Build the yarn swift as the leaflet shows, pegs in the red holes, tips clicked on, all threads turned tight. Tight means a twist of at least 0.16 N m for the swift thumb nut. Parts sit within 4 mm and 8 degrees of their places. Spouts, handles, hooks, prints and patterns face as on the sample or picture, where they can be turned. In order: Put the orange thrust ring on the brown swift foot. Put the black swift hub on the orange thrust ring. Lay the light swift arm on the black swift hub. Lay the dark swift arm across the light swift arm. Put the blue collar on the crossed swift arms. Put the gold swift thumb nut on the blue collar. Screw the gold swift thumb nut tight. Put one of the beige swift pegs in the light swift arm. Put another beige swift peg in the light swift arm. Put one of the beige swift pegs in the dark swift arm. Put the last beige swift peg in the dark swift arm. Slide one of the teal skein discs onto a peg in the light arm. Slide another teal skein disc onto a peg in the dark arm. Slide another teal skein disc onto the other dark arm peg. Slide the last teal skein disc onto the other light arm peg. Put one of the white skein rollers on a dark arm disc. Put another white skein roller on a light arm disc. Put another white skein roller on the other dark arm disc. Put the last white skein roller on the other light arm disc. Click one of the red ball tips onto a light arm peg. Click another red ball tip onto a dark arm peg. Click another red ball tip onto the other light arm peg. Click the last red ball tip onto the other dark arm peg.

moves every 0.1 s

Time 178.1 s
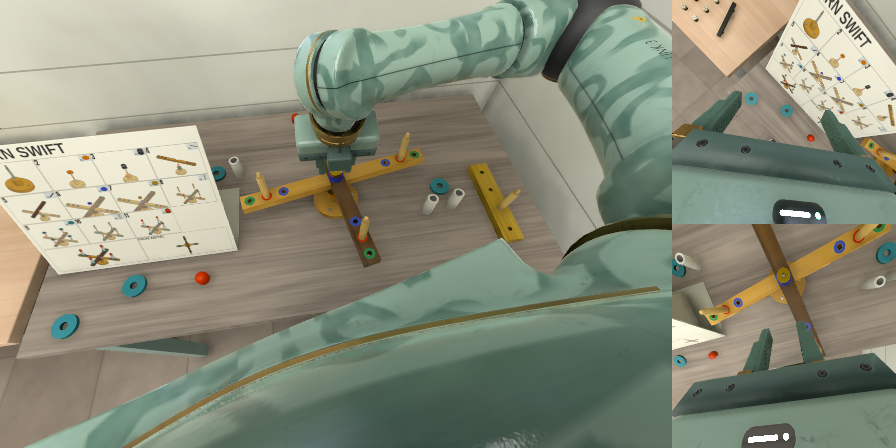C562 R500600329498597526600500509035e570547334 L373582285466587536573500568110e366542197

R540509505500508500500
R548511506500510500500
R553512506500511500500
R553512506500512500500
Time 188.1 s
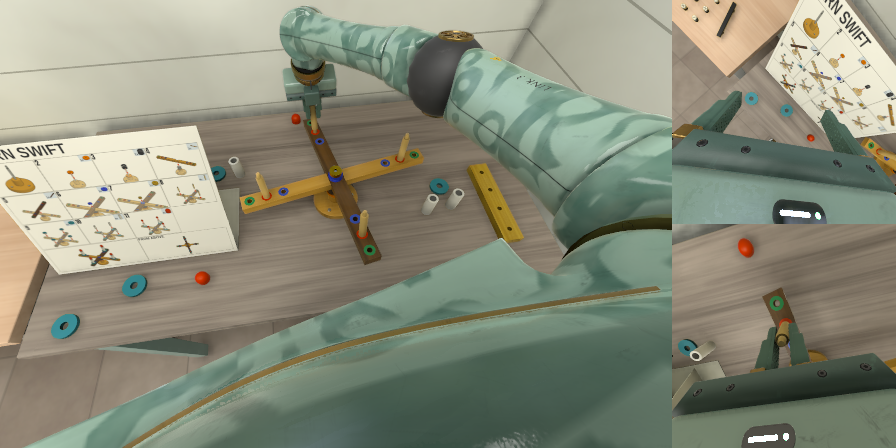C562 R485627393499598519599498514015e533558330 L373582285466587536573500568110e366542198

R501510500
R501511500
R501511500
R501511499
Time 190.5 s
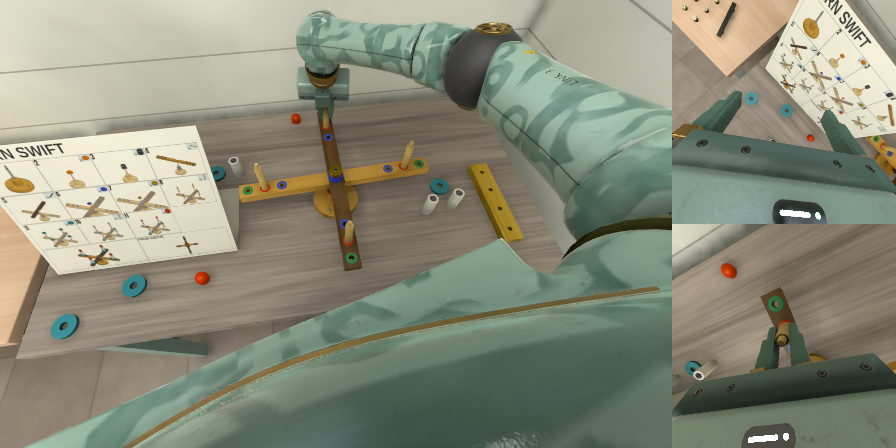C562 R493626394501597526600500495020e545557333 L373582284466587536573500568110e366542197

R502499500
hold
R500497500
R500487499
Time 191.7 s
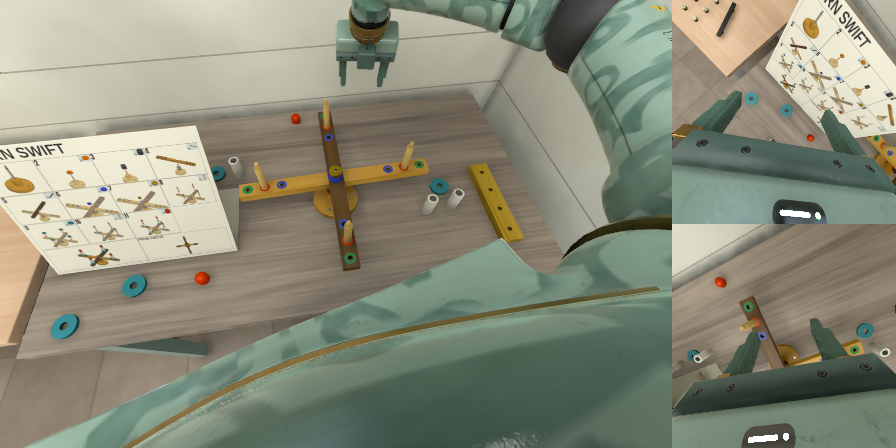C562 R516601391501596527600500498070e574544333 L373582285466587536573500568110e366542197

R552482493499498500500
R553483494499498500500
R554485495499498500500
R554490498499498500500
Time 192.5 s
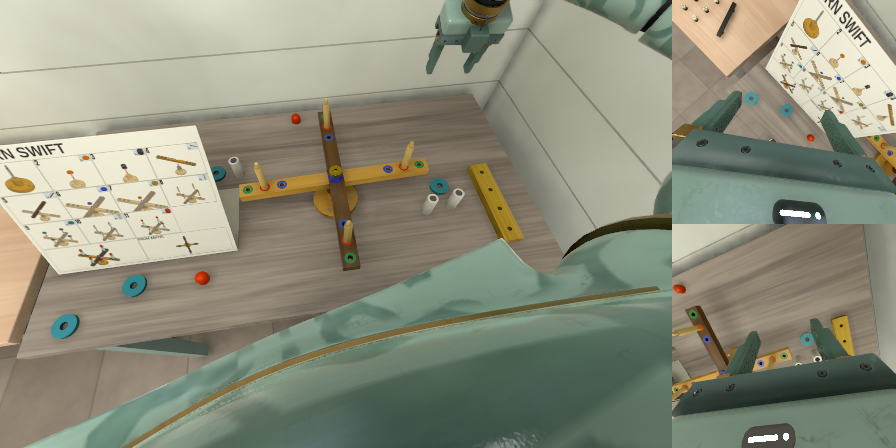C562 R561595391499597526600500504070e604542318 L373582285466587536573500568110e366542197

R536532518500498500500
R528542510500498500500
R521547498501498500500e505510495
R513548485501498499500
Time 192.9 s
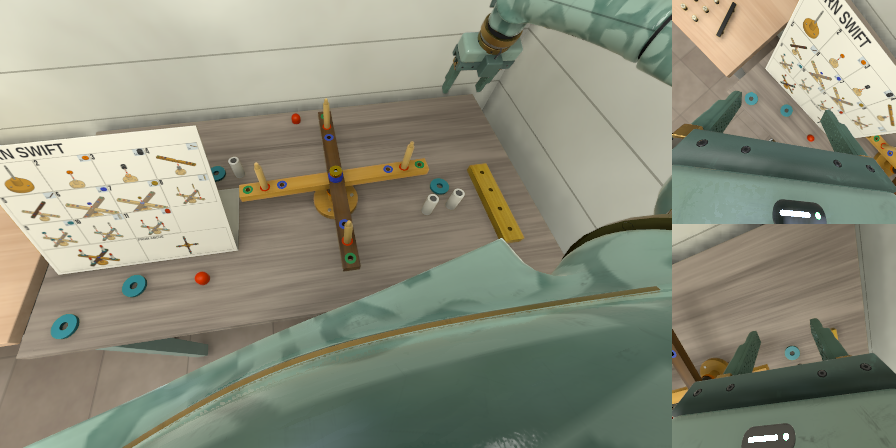C562 R573610395498597526600500507070e606546316 L373582284466587536573500568110e366542197

R505546475500498499500
R500544468500498500500
R497541465500498501500
R495539462500498500500
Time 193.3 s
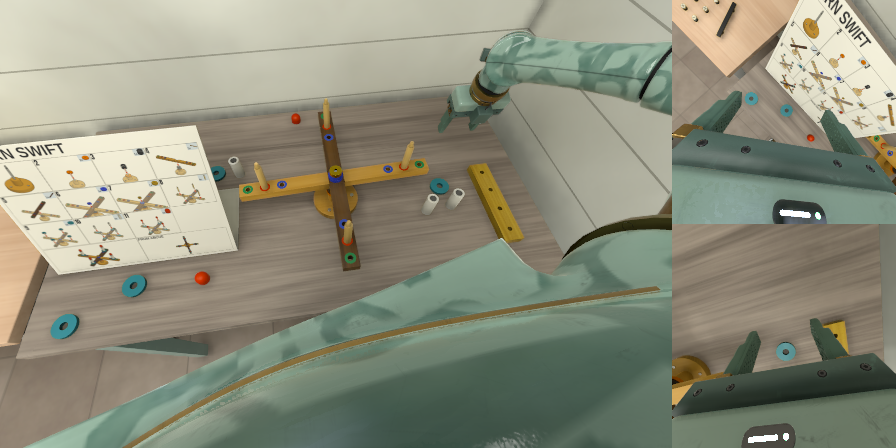C562 R575631382498597526599500510070e610550310 L373582284466587536573500568110e366542197

R494539462500498500500
R494538464500498501500
R495538467500498500500
R496533477
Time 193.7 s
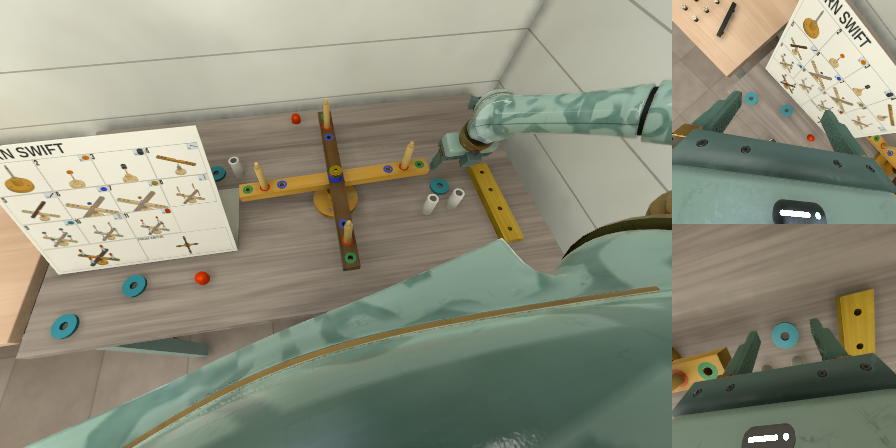C562 R573648367497596526599499513070e613553307 L373582285466587536573500568110e366542197

R498527486500499500500
R499516494
hold
hold
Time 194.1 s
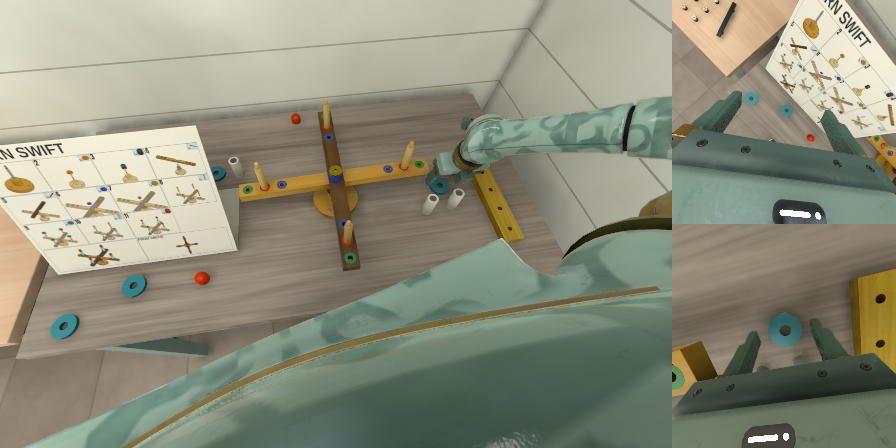C562 R572656363497596526599499514070e611557307 L373582284466587536573500568110e366542197

hold
R501506500
R501512499499500501500
R500514498
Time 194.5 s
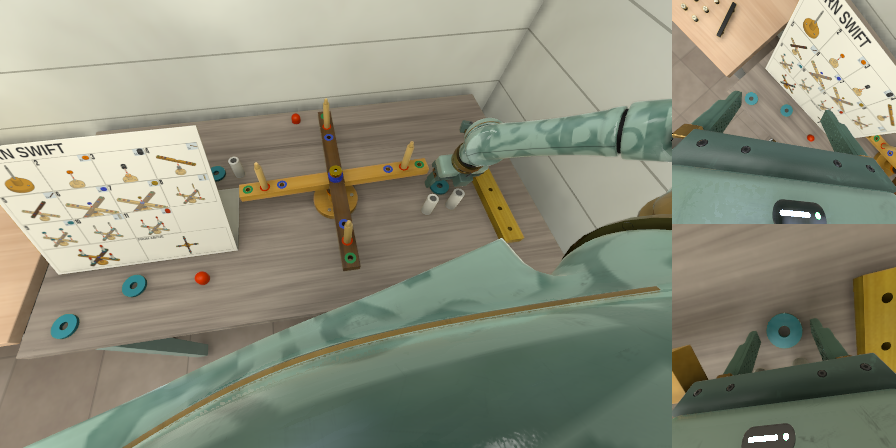C562 R572659363496597525599500514070e611558308 L373582284466587536573500568110e366542197

R500512499500500500500
R500507500
hold
hold
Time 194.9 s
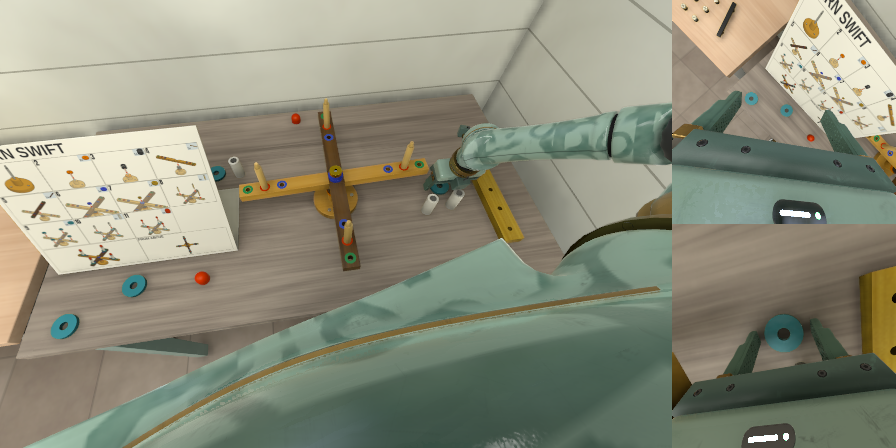C562 R572662363496597525599500514070e609560308 L373582284466587536573500568110e366542197

R500500499500500500460
R500500499500500500460
R500499500500500500460
R500499500500500500490
R500499500500500500490
R500500500500500500490
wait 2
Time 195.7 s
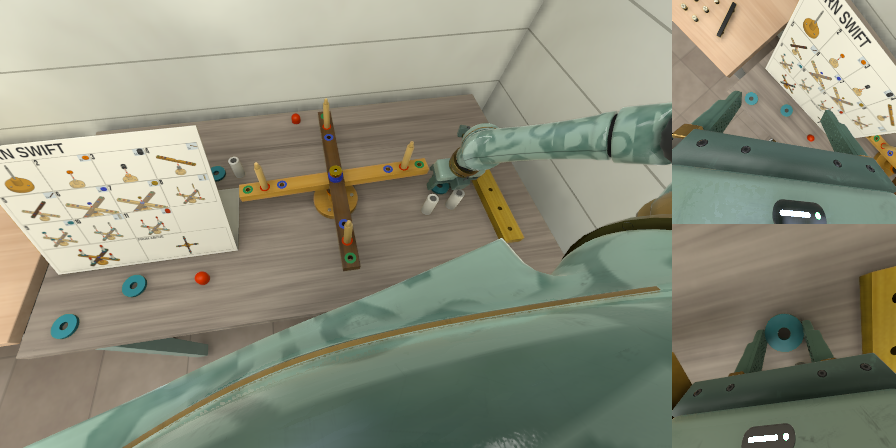C562 R572662363496597525599500514049e609560308 L373582284466587536573500568110e366542197

hold
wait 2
R500488499
R500474499500501500500
R500462500500502500500
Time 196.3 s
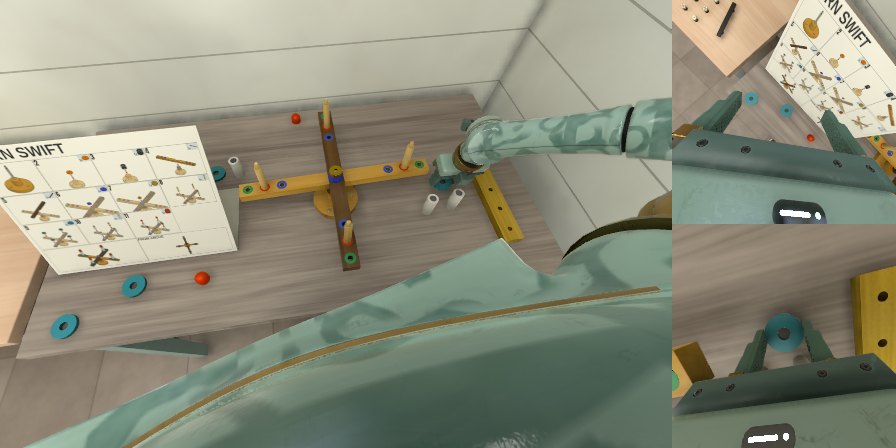C562 R572655363497597526599500513049e611557307 L373582284466587536573500568110e366542197

R499455500500503500500
R497450498500503500500
R495449497500503500500
R492449496499504500500
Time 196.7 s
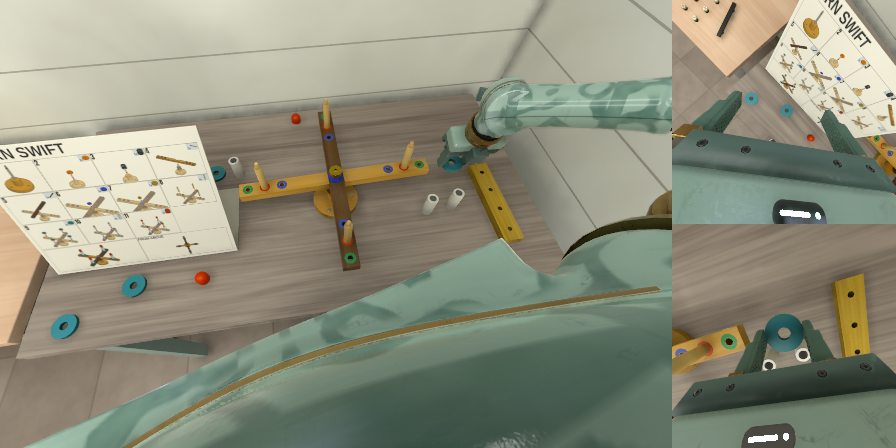C562 R570633362498596526600500508049e617548303 L373582285466587536573500568110e366542197

R489450496499504500500
R484452494500503500500
R478457491500503500500
R469465487499504500500
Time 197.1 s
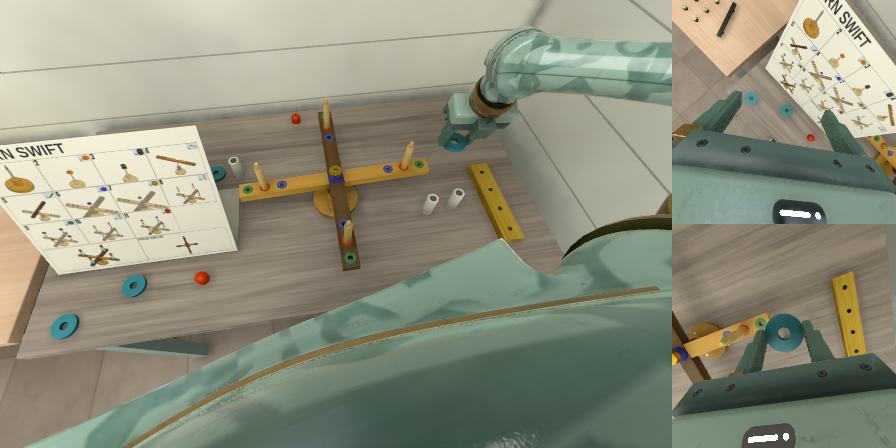C562 R563614359499596527600500503049e619543301 L373582285466587536573500568110e366542197

R462476484499504500500e488500517
R457486482500503500500
R457494483500503500500
R466502485
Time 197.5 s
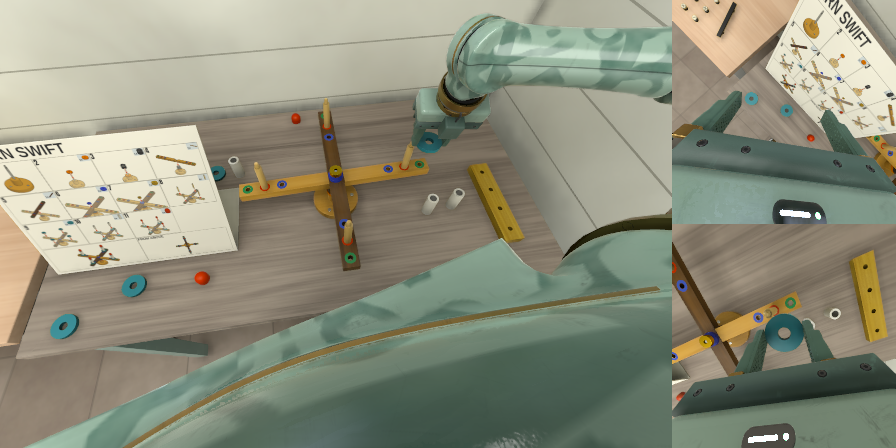C562 R545608352501596526600500498049e612544309 L373582284466587536573500568110e366542197

R477507490499502500500
R488506495
R496502498500500501500
hold
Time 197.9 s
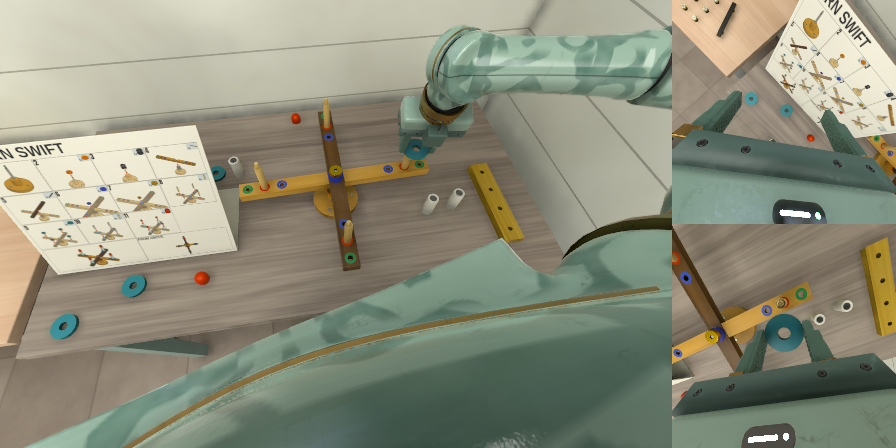C562 R541610350501597526600500497049e608547313 L373582284466587536573500568110e366542197

hold
R501500510
R501501520
R501503523
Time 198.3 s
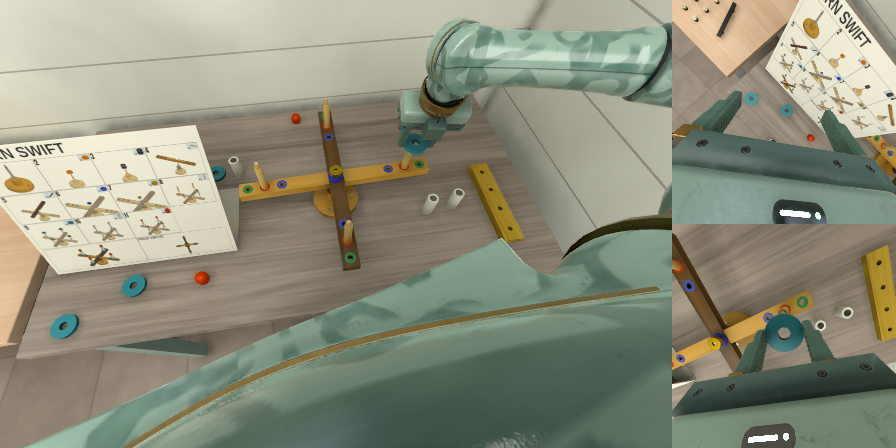C562 R541611355500597525600500497049e608547314 L373582284466587536573500568110e366542197

R502505520
R501507512
R501508504
R500509500
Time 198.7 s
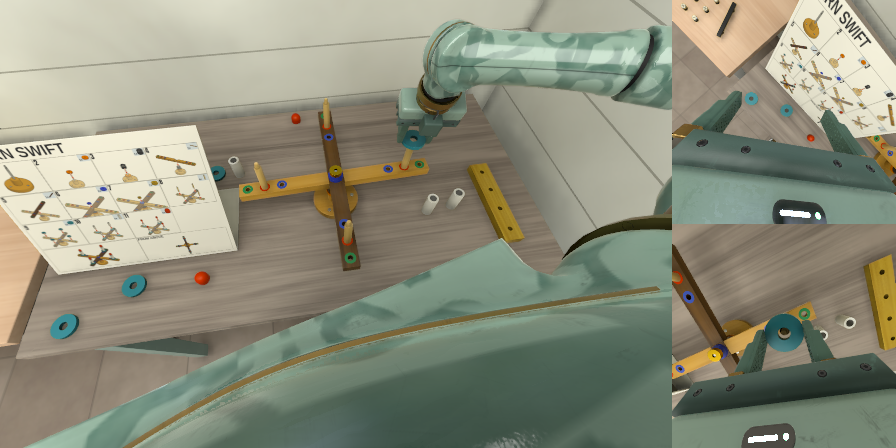C562 R541614360500597526600500497049e606548315 L373582284466587536573500568110e366542197

R500509500
R500509500
R500511499
R500517499
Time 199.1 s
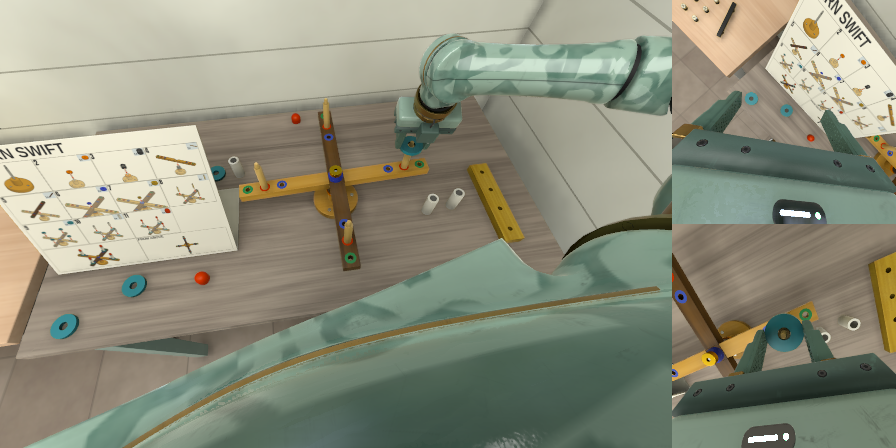C562 R541619360500597526600500497049e605550315 L373582284466587536573500568110e366542197

R501523500
R500528500
R500530500
R500525500
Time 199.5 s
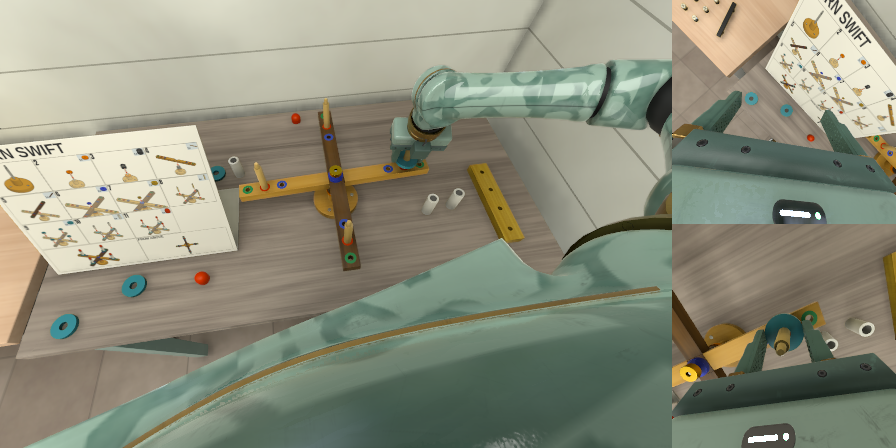C562 R541631360500597526600500497049e603555316 L373582284466587536573500568110e366542197

R500518500
R500509499
hold
hold
hold
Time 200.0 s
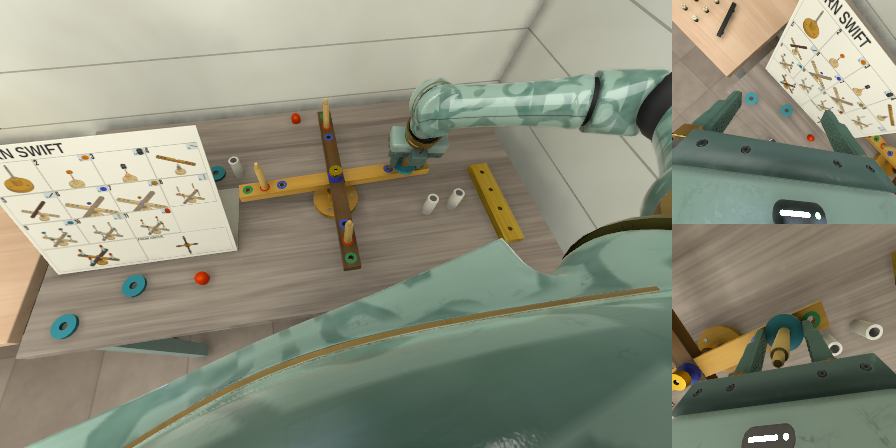C562 R541635360500597526600500497049e602557316 L373582284466587536573500568110e366542197

R501500496500503500500
R502500493500505500519
hold
R500499498500501500500
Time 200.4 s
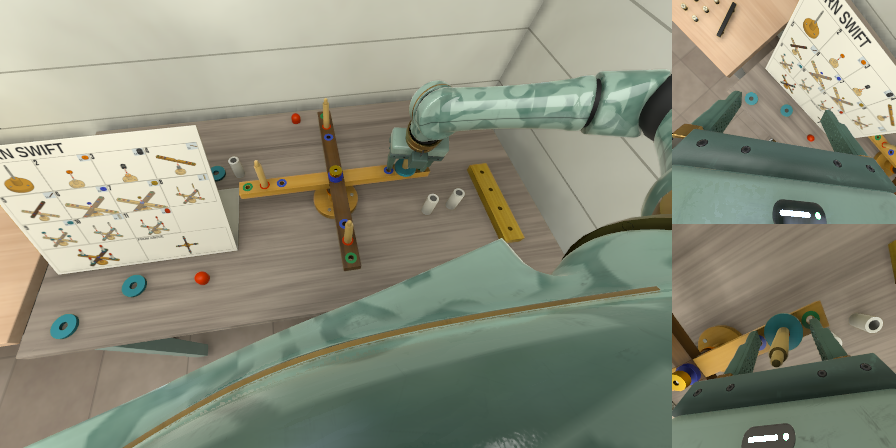C562 R542635358501597526600500493068e603557316 L373582284466587536573500568110e366542197

hold
R500497500 L500502500500500500460
R500487500 L501511501
R500474499 L503522502500499500500
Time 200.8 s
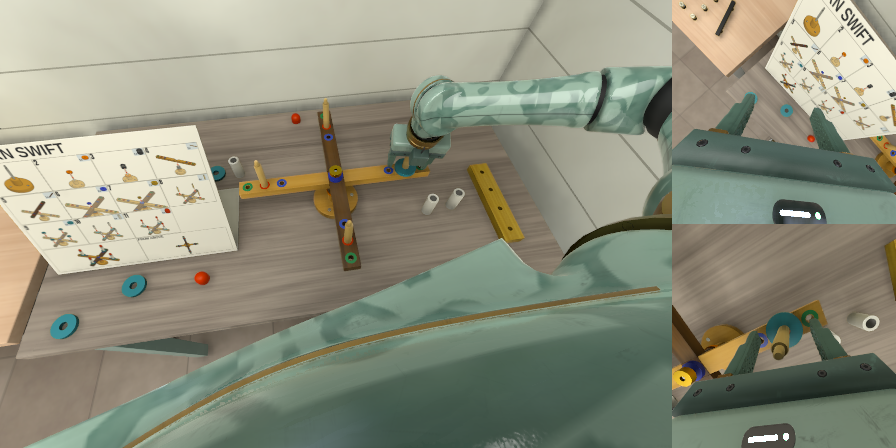C562 R541631358501597526600501492068e603556315 L373585285465587536573500569070e366542197

R500460499 L504534504
R501451500501500499500 L504541505500499500500
R504447500504498499500 L505546506500498500500
R508446500508496499500 L506548506
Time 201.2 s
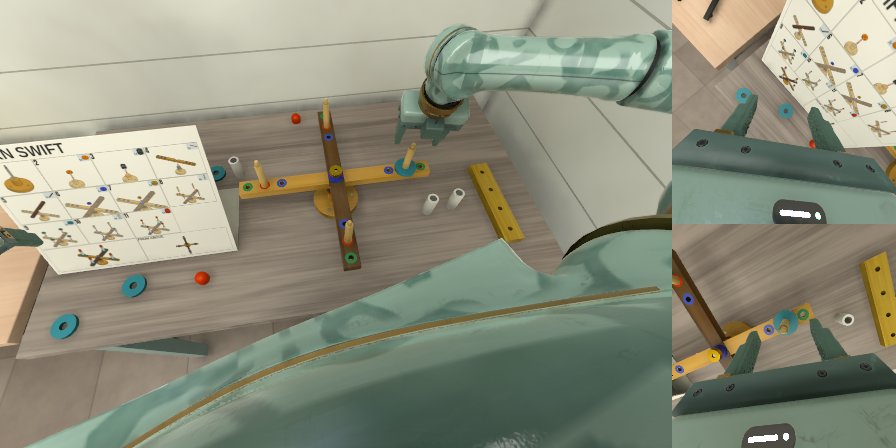C562 R543610358502595530600500495068e607549314 L375603287465587535571500570070e366548201

R514446500511495500500 L506548506501498500500
R517447499513494500500 L505548506
R516454499513494500500 L505548505500499500500
R513462499511495500500 L505549506500498500500
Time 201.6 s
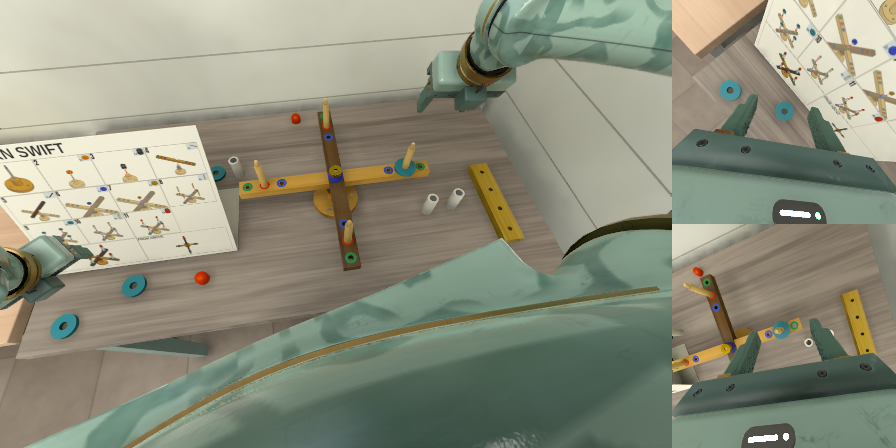C562 R549589358498588547600500503068e616541305 L377625290464587534569500572070e367558206

R508478500 L505549506
L505549506500498501500
L505546506
R500500500 L505544505500499500500
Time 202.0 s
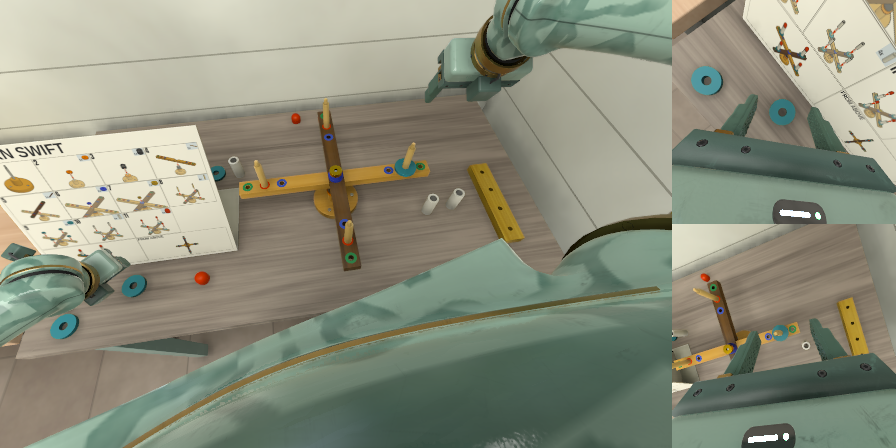C562 R550586357498587549600500504068e618539302 L380645293463587533568501574070e372570212

L503535503501499500500
R500499499501500500500 L502526501
L501514501
hold
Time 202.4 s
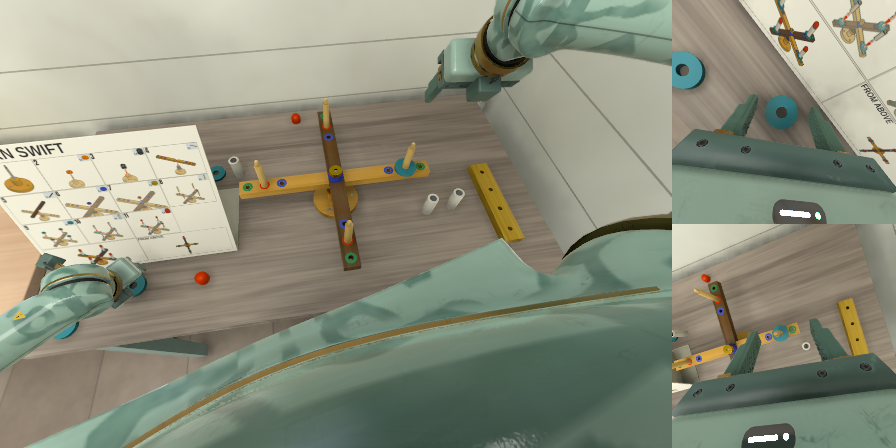C562 R550585357498586550600500504068e619539302 L381655294463586534567500574070e375576215

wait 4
L499499500
hold
hold
hold
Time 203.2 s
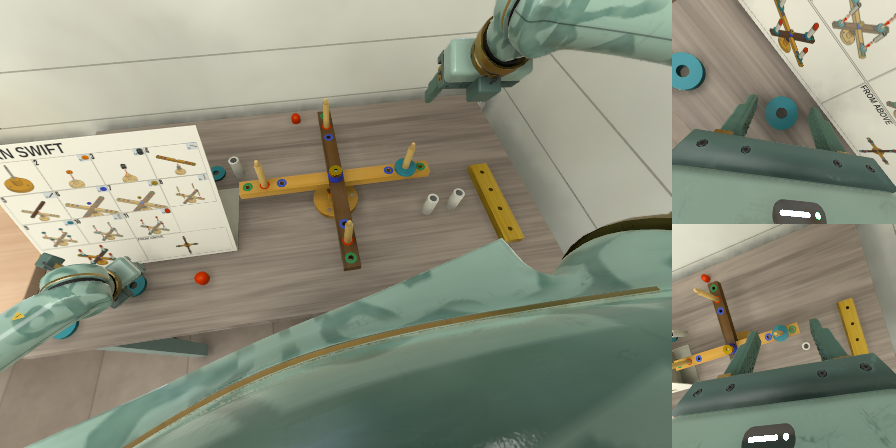C562 R550586357498586550600500504068e618539302 L380655294463586534567500574070e375576215

L501506499
L502512499e503503504
L502514499
L500511499
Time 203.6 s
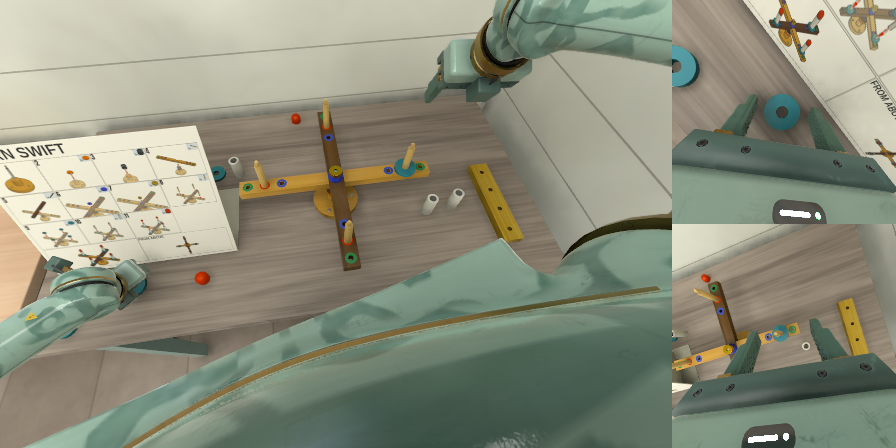C562 R550586358498586550600500504068e618539302 L381659294462586534567500574070e376578216

L501507499
hold
hold
L500499500500499499460
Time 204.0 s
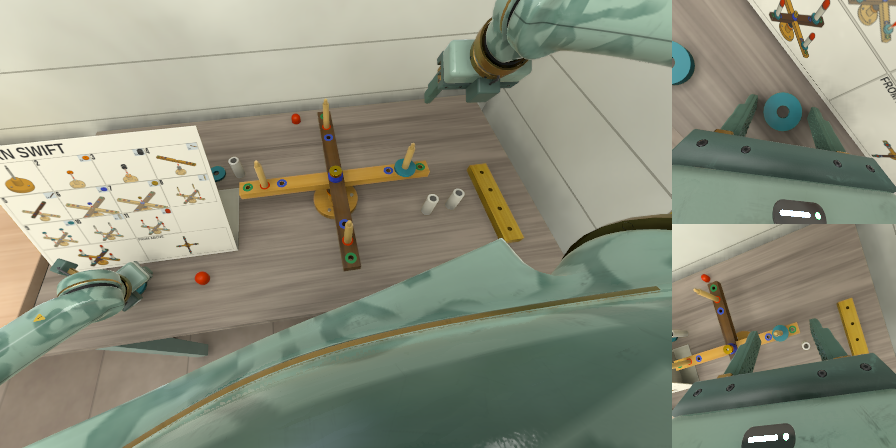C562 R550586358498586550600500504068e618539302 L381661293463586534567500574070e377578216

L500500500500499499460
L500500500500500500460
L500500499500500500490
L500500499500500500490
L500500500500500500490
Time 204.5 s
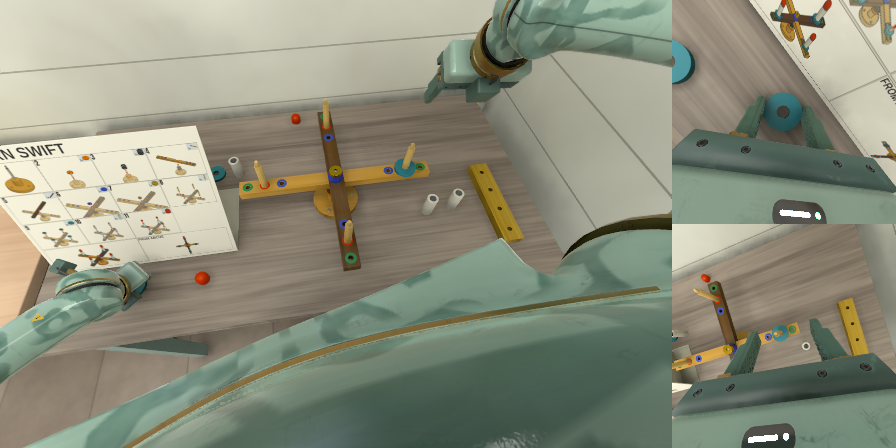C562 R550586358498586550600500504068e618539302 L381661293463587534566500575050e376578216

L500500500
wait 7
L500501500
hold
hold
L505490500499503500500
L513478501499507500500
L526473504500513500500
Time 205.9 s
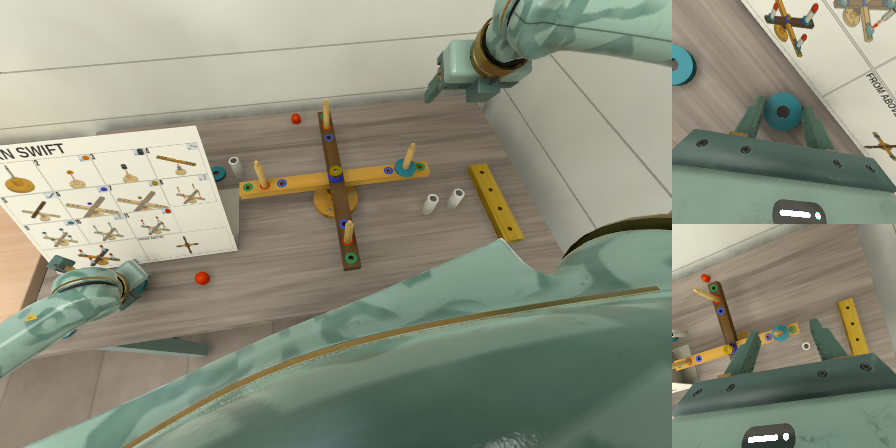C562 R550586358498586550600500504068e619539302 L384657294465587535570500571050e375577215

L539473505500517500500
L547475505500519500500
R500500500 L548478505500519500500
L550479506500519500500
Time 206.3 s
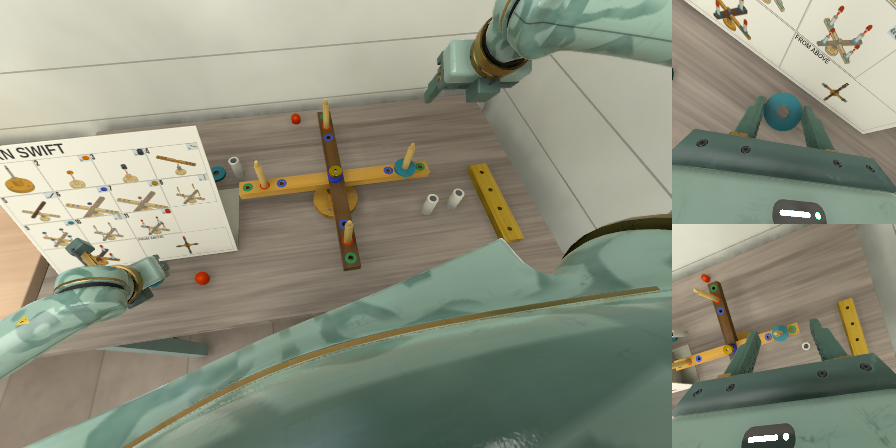C562 R550586358498586550600500504068e618539302 L402646296475587543587500550050e375575217

L551480506500519500500
L552481505500519499500
L552481505500519499500
L551481505500519500500
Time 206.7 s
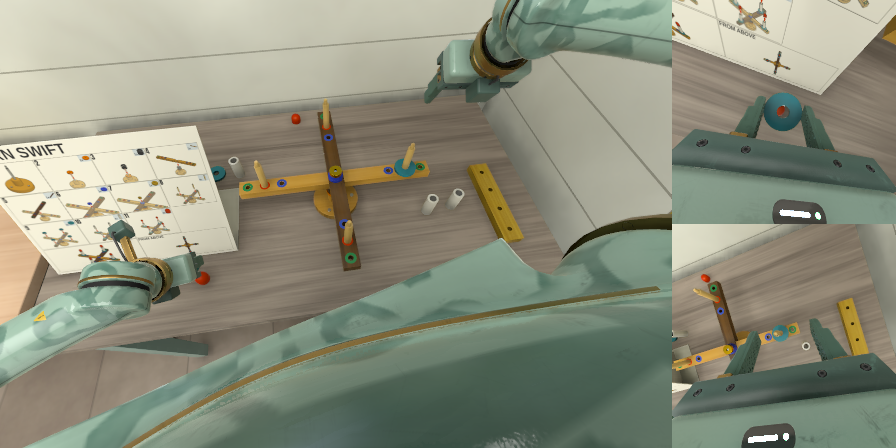C562 R550586358498586550600500504068e618539302 L424637298488587548597500523050e377578223

L552482505500519500500
L552482504500519499500
L552481504500520499500
L552481504500520500500
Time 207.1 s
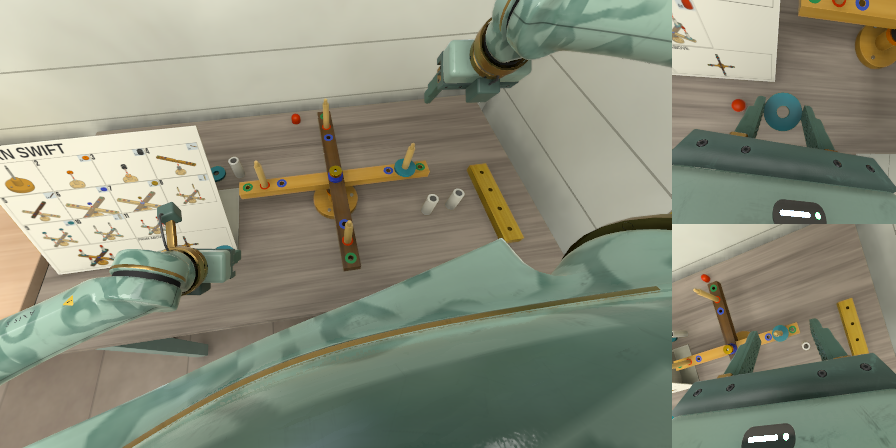C562 R550586358498586550600500504068e618539302 L446629300503587550600500495050e383581235

L553481504500519500500
L553481504500519500500
L551481503500519499500
L551481503500519499500
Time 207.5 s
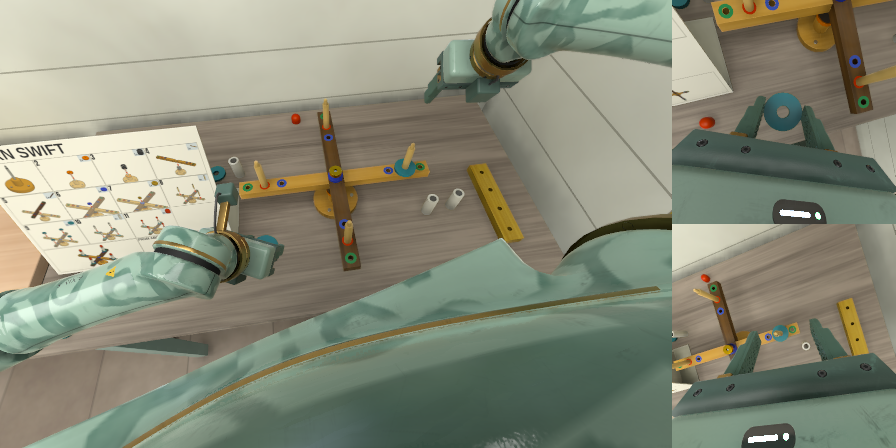C562 R550586358498586550600500504068e618539302 L469621301516587547594500466050e392582250

L551481503500519500500
L550481503500519500500
L548482503500518499500
L540485502500515499500
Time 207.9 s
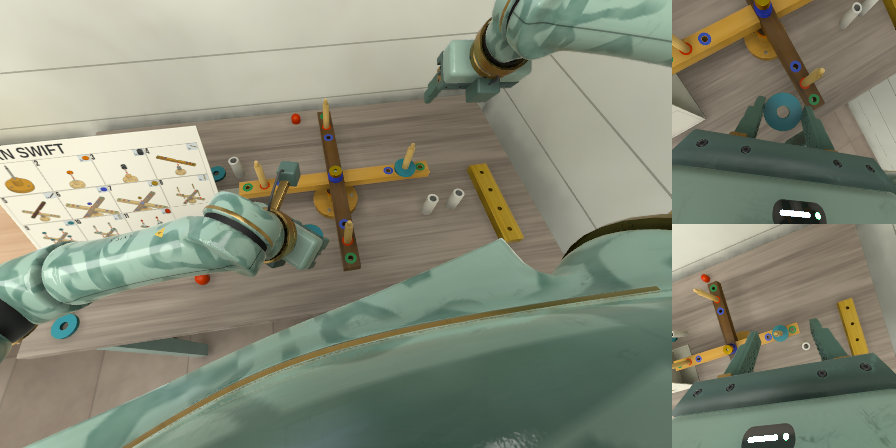C562 R550586358498586550600500504068e618539302 L491613302529587541581500442050e405579265

L529489501500511500500
L516494500500506500500
L505498499500502499500
hold
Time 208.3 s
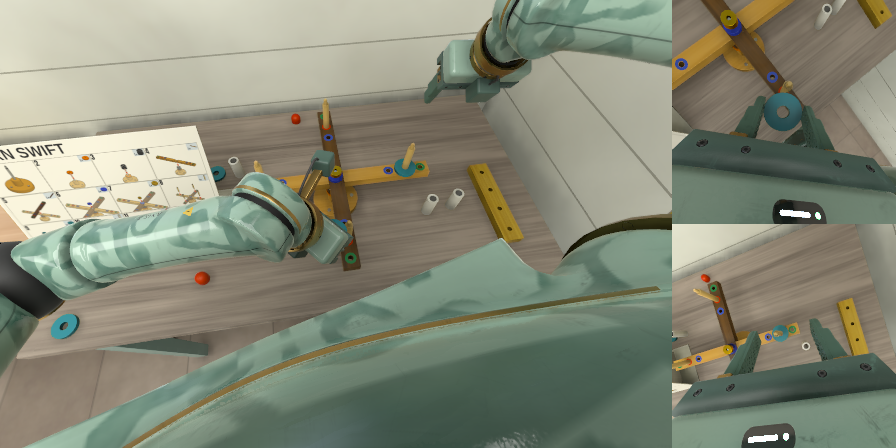C562 R550586358498586550600500504068e618539302 L499611303533587537574500433050e410577270

hold
L507499508
L515500515
L518501517e520502509
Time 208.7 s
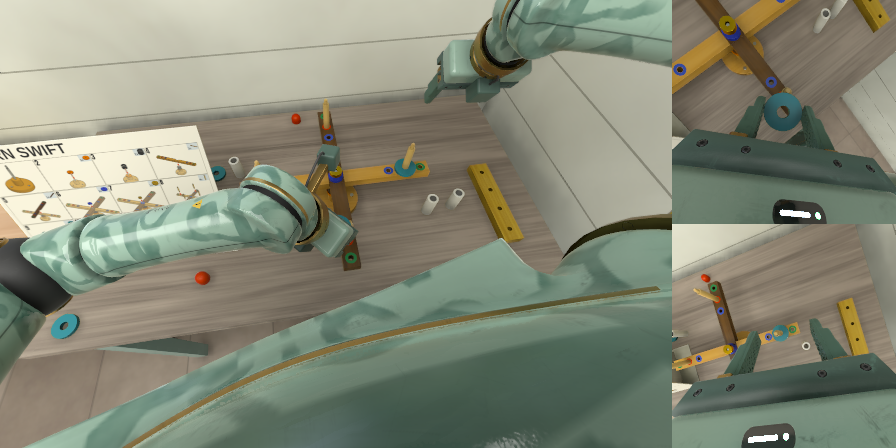C562 R550586358498586550600500504068e618539302 L502611306533587537574500433050e414577272

L516502516e519503506
L510505510
L503508503
L500510500
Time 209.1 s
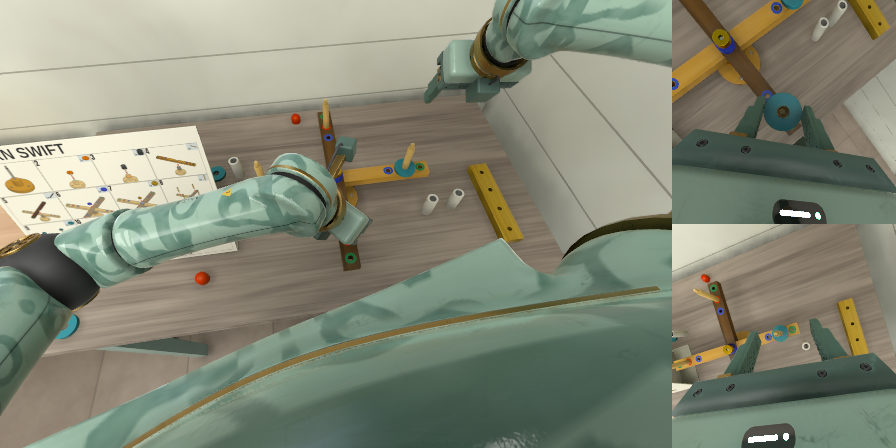C562 R550586358498586550600500504068e618539302 L506613310533587537574500433050e419578273

L500510499
L500510499
L500511499
L500516500
